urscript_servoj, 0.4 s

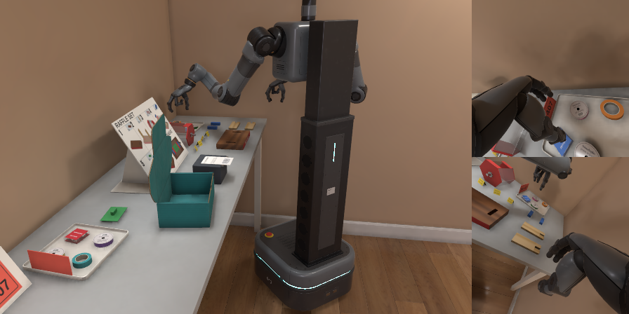R joints -10 25 -35 139 14 -78 4, 390 -78 152, 0 1 -100, 77 64 0, 50, tips 17 14 124, 27 80 125, 6 80 124, -13 40 67. L joints 23 20 -7 78 -16 -101 92, 585 421 127, 4 2 -100, -1 -100 -2, 74, tips 17 -2 124, 28 -92 125, 6 -92 125, -13 -40 66. Torso joints 729. Base. Camera -1315 1121 622, 82 -45 -36, -49 -87 -2
servoj([-0.1705, 0.4346, -0.6026, 2.4233, 0.2489, -1.3650, 0.0618]) # right
rq_move(121) # right
set_thumb([0.017, 0.014, 0.124]) # right
set_index([0.027, 0.080, 0.125]) # right
set_middle([0.006, 0.080, 0.124]) # right
set_ring([-0.013, 0.040, 0.067]) # right
servoj([0.4072, 0.3484, -0.1164, 1.3694, -0.2796, -1.7575, 1.6103]) # left
rq_move(59) # left
set_thumb([0.017, -0.002, 0.124]) # left
set_index([0.028, -0.092, 0.125]) # left
set_middle([0.006, -0.092, 0.125]) # left
set_ring([-0.013, -0.040, 0.066]) # left
set_torso([0.729])
set_base([0.000, 0.000, 0.0000])

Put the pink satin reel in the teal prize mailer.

servoj([-0.1707, 0.4349, -0.6020, 2.4237, 0.2502, -1.3653, 0.0616]) # right
set_thumb([0.017, 0.013, 0.124]) # right
set_middle([0.006, 0.081, 0.124]) # right
servoj([0.5887, 0.3519, -0.1195, 1.0324, -0.2413, -1.6621, 1.6752]) # left
rq_move(56) # left
set_thumb([0.017, -0.001, 0.124]) # left
set_middle([0.006, -0.093, 0.125]) # left
set_ring([-0.013, -0.040, 0.067]) # left
set_base([0.000, 0.000, 0.0007])
